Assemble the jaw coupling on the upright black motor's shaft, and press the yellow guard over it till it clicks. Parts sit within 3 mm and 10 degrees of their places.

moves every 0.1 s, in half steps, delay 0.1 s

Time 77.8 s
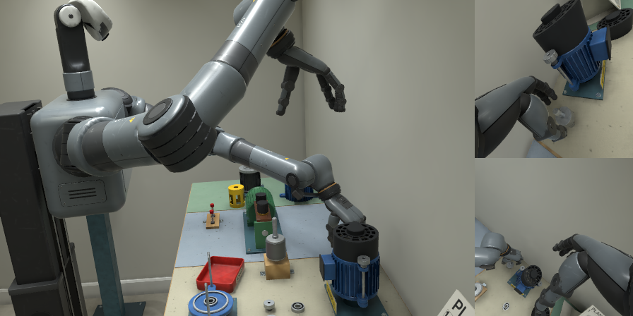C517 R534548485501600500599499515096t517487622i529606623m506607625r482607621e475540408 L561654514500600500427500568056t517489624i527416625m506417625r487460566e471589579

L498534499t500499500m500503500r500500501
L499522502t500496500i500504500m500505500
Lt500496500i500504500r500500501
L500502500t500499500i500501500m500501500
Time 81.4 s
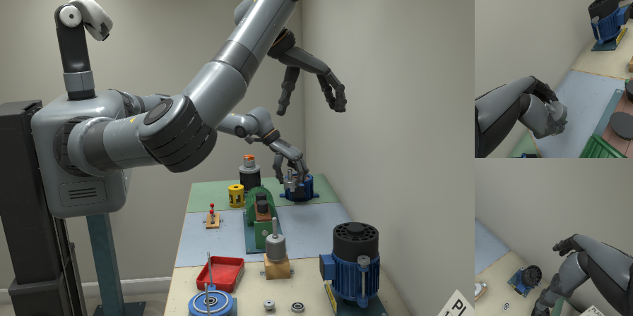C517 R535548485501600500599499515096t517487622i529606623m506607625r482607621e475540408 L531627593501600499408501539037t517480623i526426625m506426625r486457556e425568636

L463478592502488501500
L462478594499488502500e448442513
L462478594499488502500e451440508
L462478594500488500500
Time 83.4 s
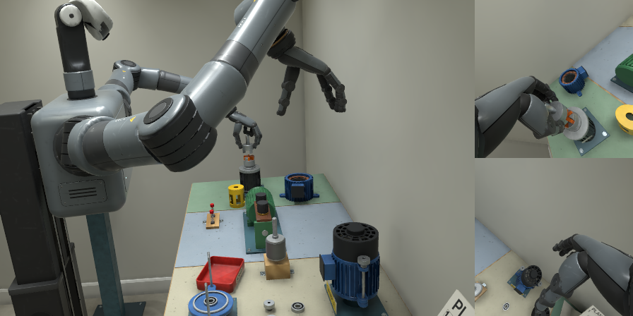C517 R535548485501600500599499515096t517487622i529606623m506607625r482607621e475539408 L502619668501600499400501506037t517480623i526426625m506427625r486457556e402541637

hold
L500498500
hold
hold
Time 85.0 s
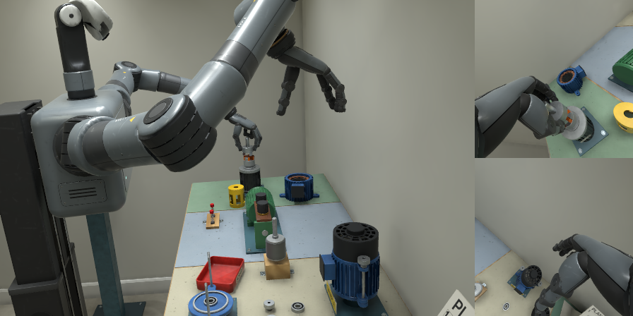C517 R535548485501600500599499515096t517487622i529606623m506607625r482607621e475539408 L501622668501600498400501508037t518480623i526426625m506427624r486457556e402543637

L498508499
L498506499
L498506499
L498504499
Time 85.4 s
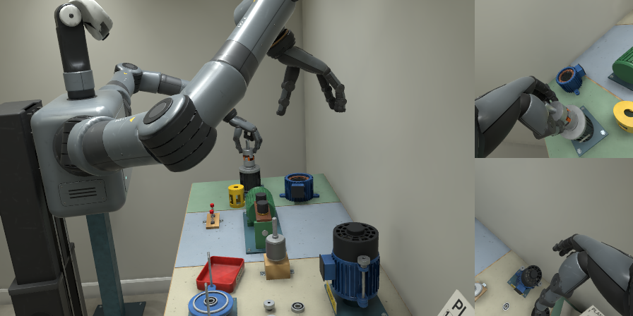C517 R534548485501600500599499515096t517487622i529606623m506607625r482607621e475539408 L501624668501600498400501508037t517480623i526426625m506427624r486457556e402544638

hold
hold
hold
L499504497
L499512497t500492499i500503499m500504499
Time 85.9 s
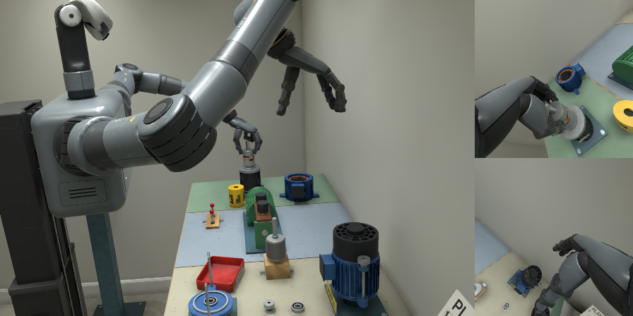C517 R534548485501600500599499515096t517487622i529606623m506607625r482607621e475539408 L501625668501600499400501508037t517480623i526426625m506427624r486457556e403544638

L500510500t500497500i500501500m500501500
Lt500501500i500499500m500499500
Lt500501500i500499500
Lt500502500i500498500m500498500
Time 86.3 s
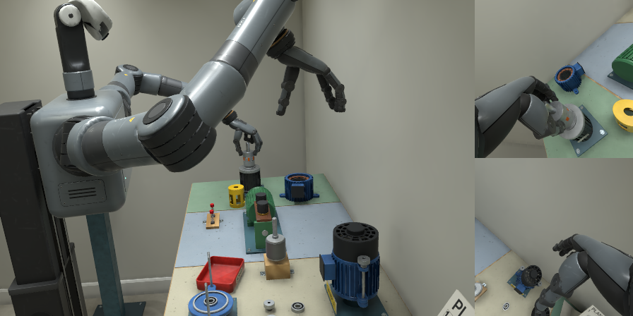C517 R534548485501600500599499515096t517487622i529606623m506607625r482607621e475539408 L501626668501600499400501508040t517482623i526424625m506425624r486457556e403545638

Lt500503500i500498500m500498500
Lt500504500i500497500m500496500
Lr500501502
Lr500502506
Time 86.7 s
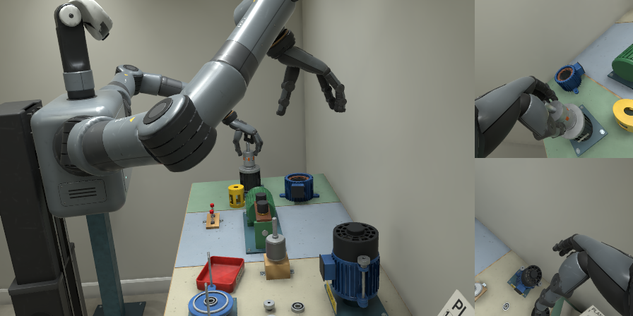C517 R534548485501600500599499515096t517487622i529606623m506607625r482607621e475539408 L501626668501600499400501508046t517485623i526422625m506422624r486458557e403545638

Lr500502508
Lr500502506
Lr500500505
hold
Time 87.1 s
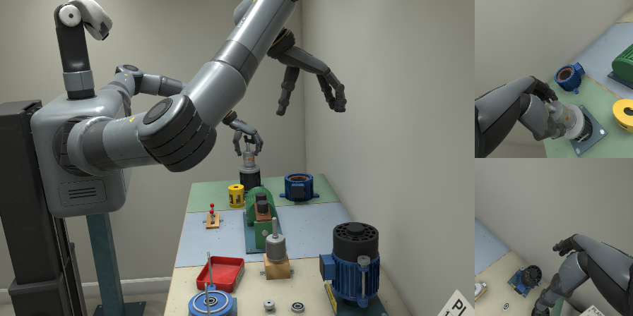C517 R534548485501600500599499515096t517487622i529606623m506607625r482607621e475539408 L501626668501600499400501508048t517486623i526421625m506421624r487460565e403545638

hold
L498476499500502500500t500506500i501494500m500494500r500500501
L498452496500506500500t500511500i501489500m500489500
L493438484502512501500t500514500i501486500m500486500
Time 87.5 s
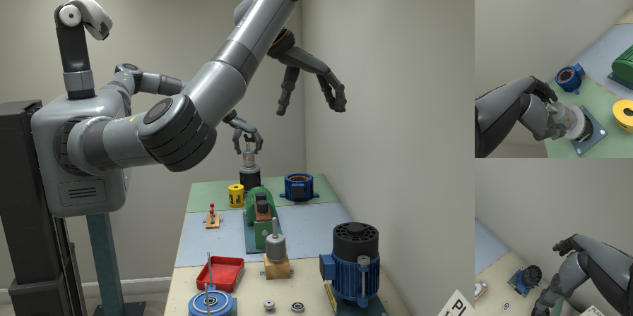C517 R535548485501600500599499515096t517487622i529606623m506607625r482607621e475539408 L501621668501600499401501510057t517490624i527416625m506416624r487460567e402542637

L485440467502518501500
L474482449500524500500
L467532435500526500500m500498500
L464560432500526500500
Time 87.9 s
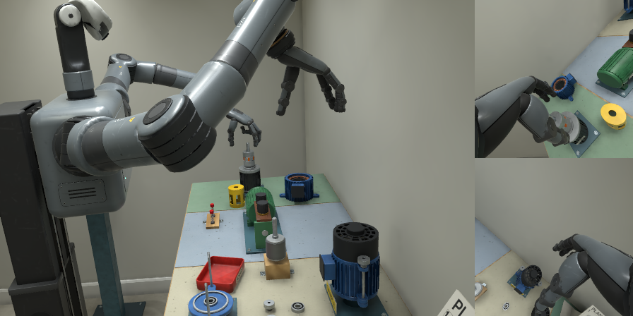C517 R534548484501600500599499515096t517487622i529606623m506607625r482607621e475539408 L496618657501600500404501527077t517500623i528406625m506406624r487460567e399534635

L465562434500524500500
L465564434502524501500
L467560435502522501500
L474552447499518502500
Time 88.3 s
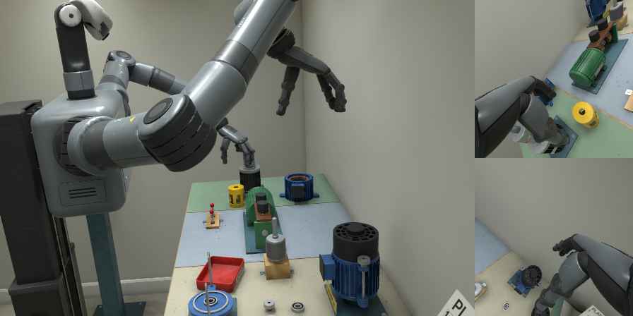C517 R534548485501600500599499515096t517487622i529606623m506607625r482607621e475539408 L488631643500600501410500543078t517500623i528406625m506406624r487460567e398533634

L483544466499512502500
L491534483500506500500
L498524496
L500514500
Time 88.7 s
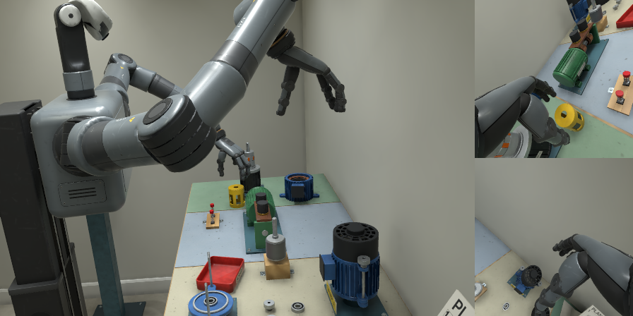C517 R534548485501600500599499515096t517487622i529606623m506607625r482607621e475539408 L486639638500600501413500549078t517500623i528406625m506406624r487460567e399536635

L500506500
hold
hold
hold
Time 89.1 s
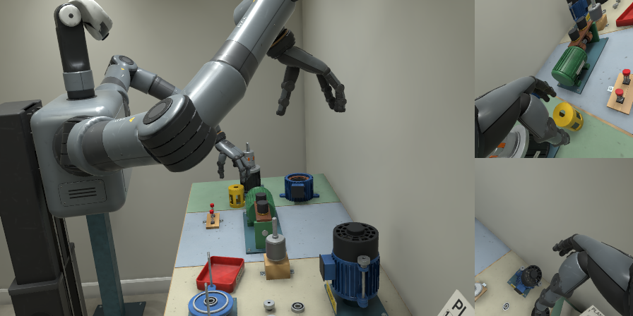C517 R534548485501600500599499515096t517487622i529606623m506607625r482607621e475539408 L486640638500600500412500548078t517500623i528406625m506406624r487460567e399537636

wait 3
L500500500
hold
hold
L505520496t500495500i500505500m500505500
L509538494498500499500i500502500m500502500
L506544494t500497500i500502500m500502500
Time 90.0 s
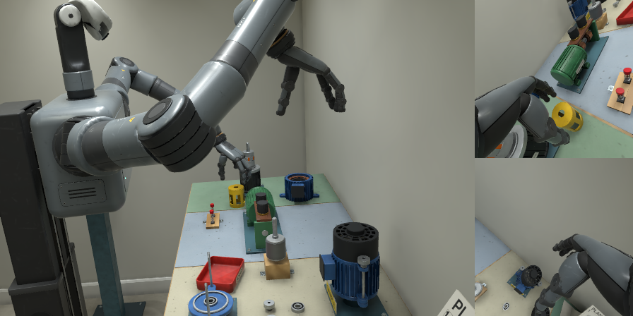C517 R534548485501600500599499515096t517487622i529606623m506607625r482607621e475539408 L487644638500600500412500548071t517497623i528409625m506409624r487460567e400541637

L504540498t500495500i500505500m500505500
L501532498t500495500
L500520500500500500500t500495500i500505500m500505500
L500508500i500501500m500501500
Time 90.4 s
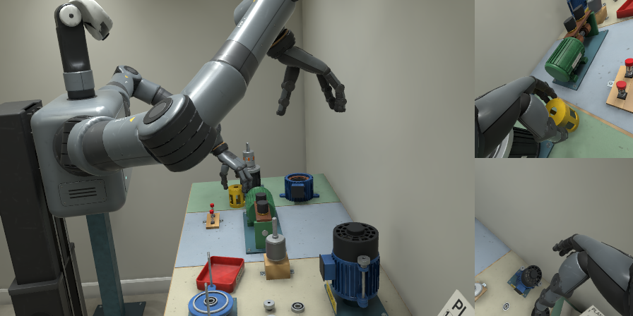C517 R534548485501600500599499515096t517487622i529606623m506607625r482607621e475539408 L487651637500600499413501548062t517492623i527414625m506414625r487460567e401547638

Lt500493500i500503500m500503500r500500498
Lt500498500i500501500m500501500r500500501
Lt500495500i500504500m500503500r500500499
Li500504500m500504500r500500501
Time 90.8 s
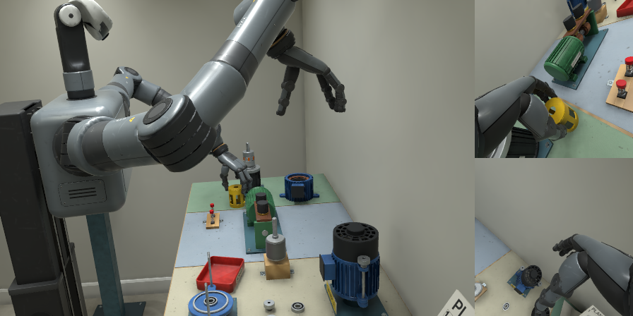C517 R534548485501600500599499515096t517487622i529606623m506607625r482607621e475539408 L487651637500600500413500548055t517488623i527417625m506416625r487460566e401547638

Lt500492500i499509500m500510500
Lt500499500i500501500m500501500
Lt500495500i500501500r500500499
Lt501490499i500502500m500501499r500500497
Lm500503499
Lt501491499i500505500m500505499r500500497
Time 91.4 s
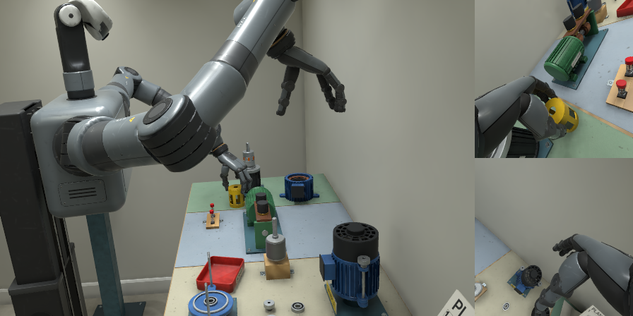C517 R534548485501600500599499515096t517487622i529606623m506607625r482607621e475539408 L487651637500600500413500548052t517486624i527418625m506417625r487460565e401547638

Li500506499m500506499r500500497
hold
Lr500500497
L500496500
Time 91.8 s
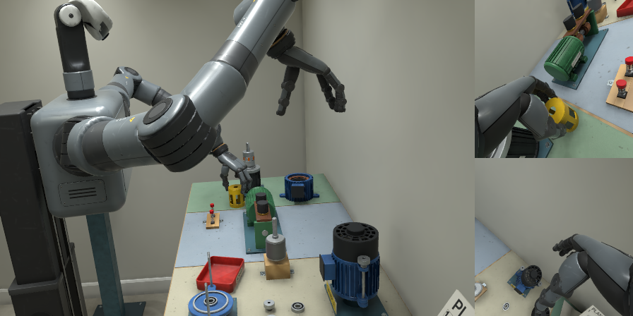C517 R534548485501600500599499515096t517487622i529606623m506607625r482607621e475539408 L487651637500600500412500548051t517486623i527419624m506418624r487460561e401547638

L500474500t500490499m500504499r500500497
L500448500
L500420500
L500400500r500499498
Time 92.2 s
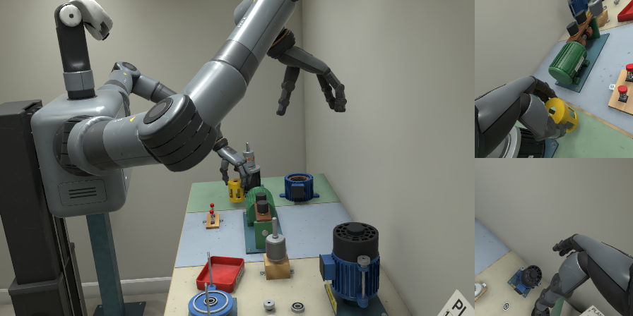C517 R535548485501600500599499515096t517487622i529606623m506607625r482607621e475539408 L487641638500600500412500548051t516486623i527419624m506418624r487460558e399539636

L503390507500498500500
L504392512498496499500e481444474
L508396521498494499500t502490499r500498499
L514398532499492502500
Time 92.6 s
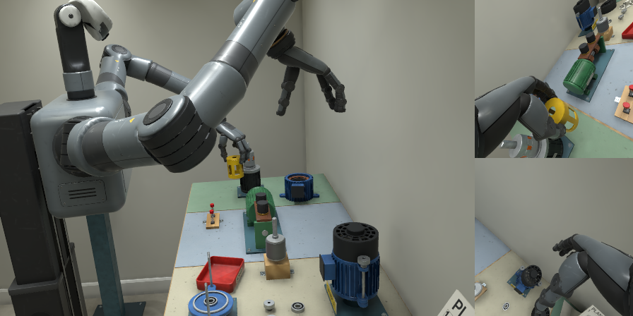C517 R534548485501600500599499515096t517487622i529606623m506607625r482607621e475540408 L489618640501600500411501546051t516486623i527419624m506418624r487458557e395526631

L520404545499488502500
L525414555498482499500
L530426567498478499500
L532440578500478500500
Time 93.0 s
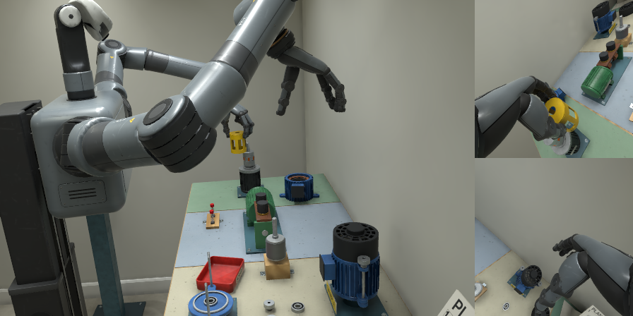C517 R534548485501600500599499515096t517487622i529606623m506607625r482607621e475540408 L494598652501600499406502534051t517486623i527419624m506418624r486457556e395524630

L536472583500476500500
L535504577500476500500
L521534550500484500500
L509550520
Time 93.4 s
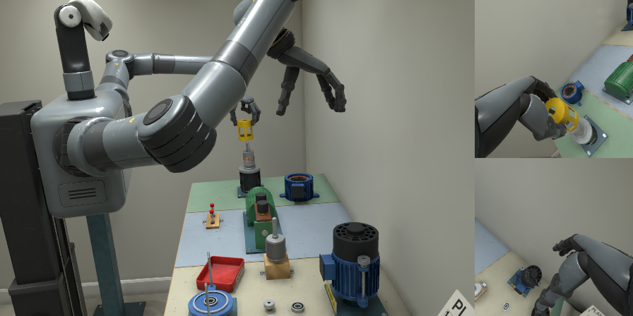C517 R535548485501600500599499515096t517487622i529606623m506607625r482607621e475540408 L501599668501600498402501519051t517486623i527419624m506418624r486457556e400534635

L502544504
L499528497
L498514499
L500508500
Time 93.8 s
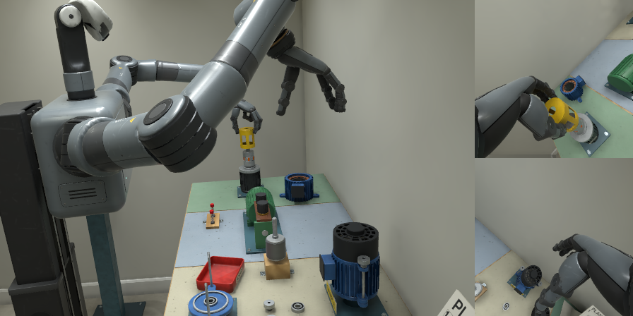C517 R534548485501600500599499515096t517487622i529606623m506607625r482607621e475540408 L501605668501600499402501519051t517486623i527419624m506418624r486457556e401537636

hold
Lt500491499i500505500m500504500
hold
hold
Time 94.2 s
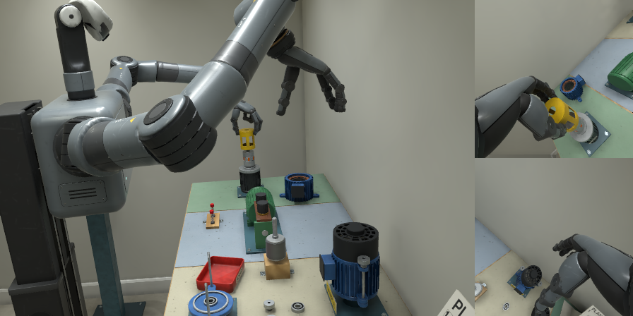C517 R534548485501600500599499515096t517487622i529606623m506607625r482607621e475540408 L501605668501600499402501519051t517486623i527419624m506418625r486457556e401537636

hold
L497504498501500498500
L497512498
L498516499503500499500
L500520500
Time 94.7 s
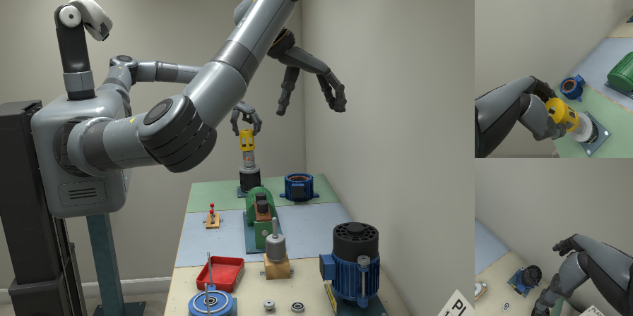C517 R534548485501600500599499515096t517487622i529606623m506607625r482607621e475540408 L501607668502600500402502519051t517486623i527419625m506418625r486457556e401537636

L498530499
L499540502
L500540500
L500536500
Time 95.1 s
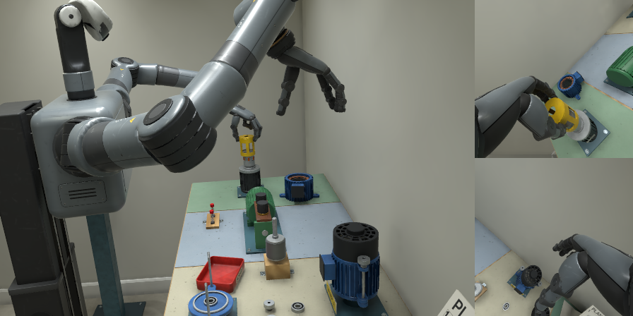C517 R534548485501600500599499515096t517487622i529606623m506607625r482607621e475540408 L501614668502600501402502519051t517486623i527419625m506418625r486457556e401540637

L500536500
L500536500
L498528499
L498520499
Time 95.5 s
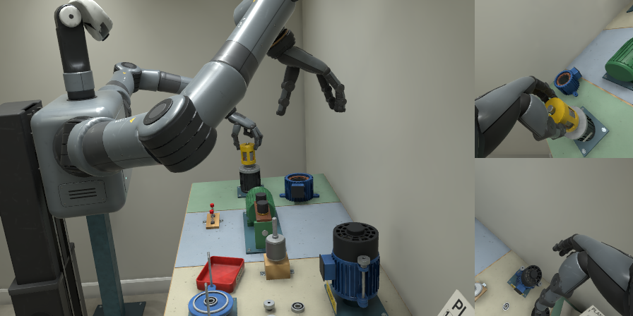C517 R534548485501600500599499515096t517487622i529606623m506607625r482607621e475540408 L501622668502600500402502519051t517486623i527419625m506418625r486457556e402544637

L500514500
L500510500
hold
hold
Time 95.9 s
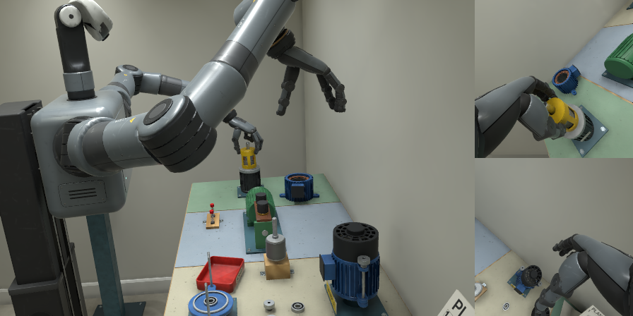C517 R534548485501600500599499515096t517487622i529606623m506607625r482607621e475540408 L501624668502600501402502519051t517486623i527419625m506418625r486457556e403545638

L497504501t501486499i500507500m500507499r500500501
L497506501t503471494i499515498m500515497r500501502
L497510501t505456486i498524496m500523494
L498514499t505454483i498526495m500525493
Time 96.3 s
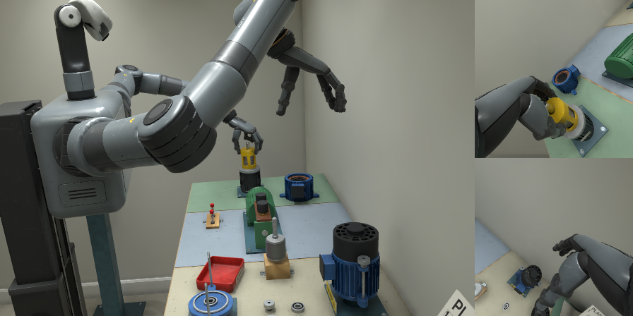C517 R534548484501600500599499515096t517487622i529606623m506607625r482607621e475540408 L501625668502600501402502519049t516484623i527419625m506418625r487458558e403545638

L498520499t506453482i498527494m500526492r500500499
L497526501r500499499
L499532502
L499536502
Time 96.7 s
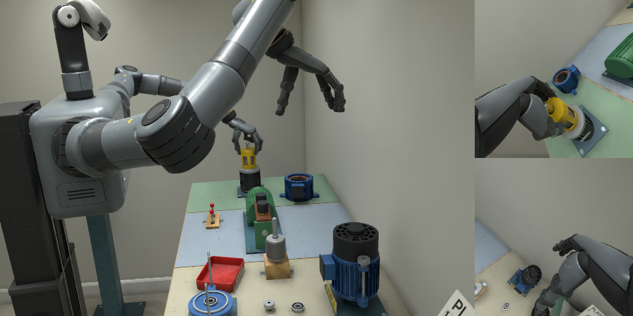C517 R534548484501600500599499515096t517487622i529606623m506607625r482607621e475540408 L501625668503600502402503519048t516483623i527419624m506418624r486457557e403546638

hold
hold
L498524503
L496514502
L496506502
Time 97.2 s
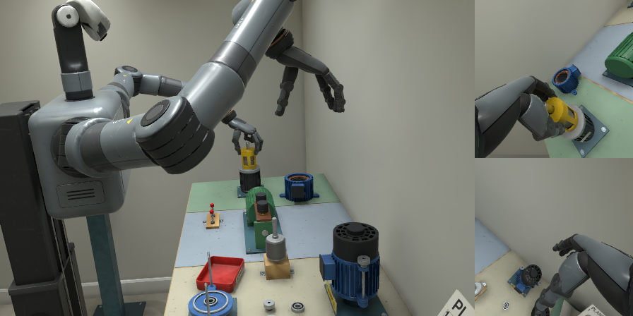C517 R534548484501600500599499515096t517487622i529606623m506607625r482607621e475540408 L501625668503600501402503519048t515484623i527419624m506418624r486457557e403546638

L497498501
L497496501
L497494501
hold
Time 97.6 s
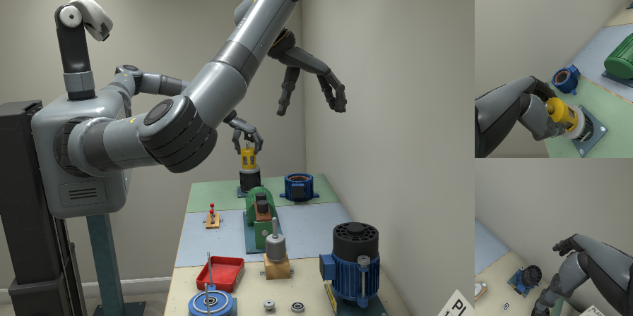C517 R535548485501600500599499515096t517487622i529606623m506607625r482607621e475540408 L501625668502600500402502519048t515484623i527419624m506418624r486457557e403545638

L497496501
R499500502
hold
R500500500
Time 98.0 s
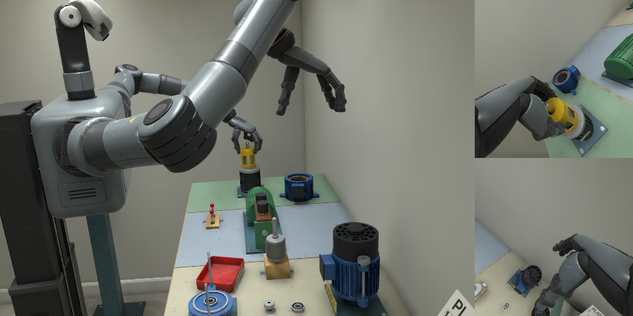C517 R534548485501600500599499515096t517487622i529606623m506607625r482607621e475540409 L500624668502600501402502519048t515484623i527419624m506418624r486457557e403545638

L500496500
L500492500
R498500499 L501490498
L501492498
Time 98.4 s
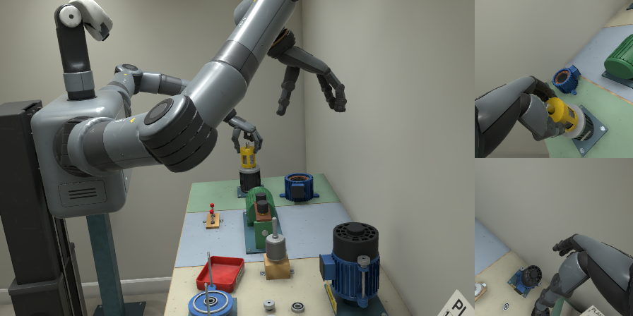C517 R534548485501600500599499515096t517487622i529606623m506607625r482607621e475540408 L501623668502600501402502519048t515484623i527419624m506418624r486457557e402544638

L500494500
hold
hold
hold
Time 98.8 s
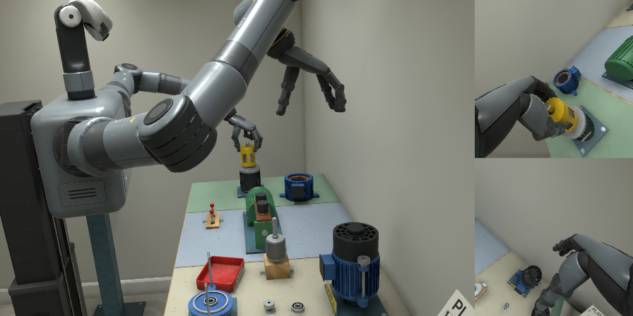C517 R534548485501600500599499515096t517487622i529606623m506607625r482607621e475540408 L501622668502600501402502519048t515484623i527419624m506418624r486457557e402544637

L498506499
L498514499
L500516500
L500512500
L497512501
